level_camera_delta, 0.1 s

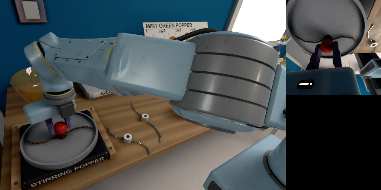R -171 356 343, 0 100 0, 76 0 65, 30. Camera 440, 6 57 82, 99 -11 0

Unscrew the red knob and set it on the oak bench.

R499500500500494500470
